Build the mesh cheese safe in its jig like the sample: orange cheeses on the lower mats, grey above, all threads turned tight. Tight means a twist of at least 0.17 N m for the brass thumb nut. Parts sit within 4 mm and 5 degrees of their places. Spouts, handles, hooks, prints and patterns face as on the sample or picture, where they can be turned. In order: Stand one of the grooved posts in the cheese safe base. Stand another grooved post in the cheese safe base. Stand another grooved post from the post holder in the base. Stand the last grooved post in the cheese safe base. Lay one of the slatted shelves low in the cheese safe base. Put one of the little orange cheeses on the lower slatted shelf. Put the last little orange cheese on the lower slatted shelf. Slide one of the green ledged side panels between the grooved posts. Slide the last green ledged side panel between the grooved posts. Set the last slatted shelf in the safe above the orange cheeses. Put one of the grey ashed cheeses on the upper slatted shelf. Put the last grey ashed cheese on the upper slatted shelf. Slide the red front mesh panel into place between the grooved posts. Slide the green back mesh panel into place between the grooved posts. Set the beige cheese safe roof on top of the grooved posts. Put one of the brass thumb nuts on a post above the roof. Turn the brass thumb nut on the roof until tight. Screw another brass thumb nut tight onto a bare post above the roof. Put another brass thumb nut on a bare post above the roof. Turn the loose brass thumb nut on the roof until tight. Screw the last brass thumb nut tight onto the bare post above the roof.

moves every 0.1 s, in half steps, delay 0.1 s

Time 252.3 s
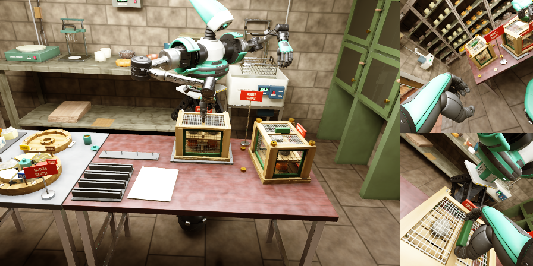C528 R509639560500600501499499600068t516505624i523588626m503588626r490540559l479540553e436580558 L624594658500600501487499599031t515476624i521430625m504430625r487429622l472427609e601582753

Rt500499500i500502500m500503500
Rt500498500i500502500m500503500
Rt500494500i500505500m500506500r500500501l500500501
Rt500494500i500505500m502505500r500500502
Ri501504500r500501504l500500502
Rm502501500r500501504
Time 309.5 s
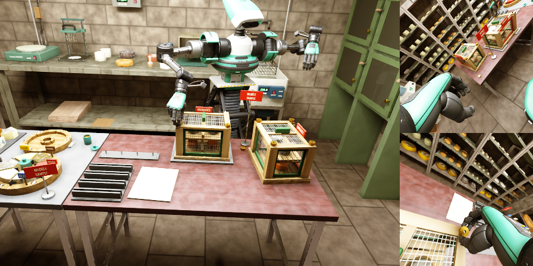C528 R480639541500600500451500413018t515530624i523564625m506562625r490543556l478542551e454580640 L660594652500600501535499594031t515476624i521430625m504430625r487429622l472427609e684583747

R504500497500562500500t505526490i498485495m500489495
R504500497500526500500t506530488i498485495m499488495
R502500498t507532487i498484494m499487494
Ri498483494m499486494
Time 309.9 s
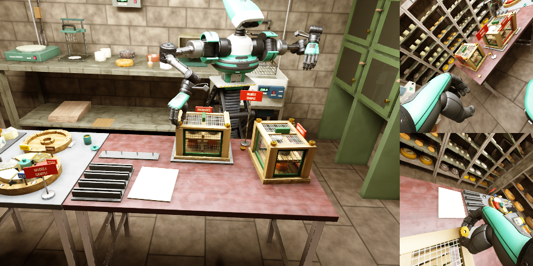C528 R480639540500600499435500424018t514530624i524564625m505562624r490543556l478542551e457579636 L660594652500600501535499594031t515476624i521430625m504430625r487429622l472427609e684582747

Rm500487494
R502500498502522500500t507531487i497484494m500488495
R502500498502556500500t507530488
R502500498502582500500t507528489i497485495m500489496
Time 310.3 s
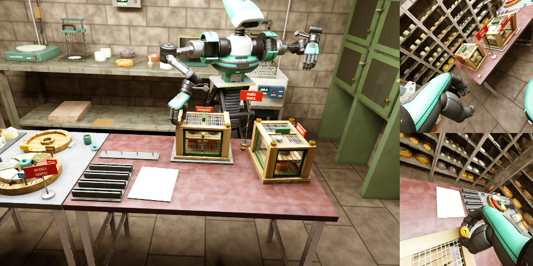C528 R480639540501600500424500435018t514530624i524564625m505562624r490543556l478542551e460579633 L660594653500600501535499594031t515476624i521430625m504430625r487429622l472427609e684582747

R502500498502590502500i498486495e572500438
R502500498502592502500t508527489m500490495
R502500498502592500500t508526490m500490495
R502500498502570500500i498487496m500490496
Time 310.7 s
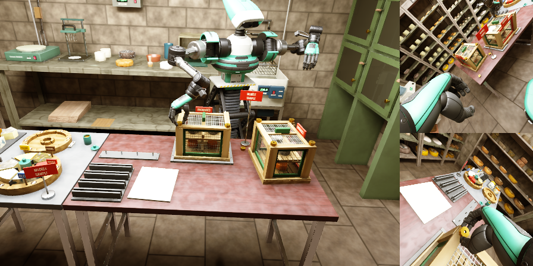C528 R481639540500600499400500491018t513530624i524563625m505563625r490543556l478542551e475580622 L660594652500600501535499594031t515476624i521430625m504430625r487429622l472427609e684583747

R500500500502536500500t509525491i498488496
Rt510526490m500488495
Rt511525491
R500500502502502500500
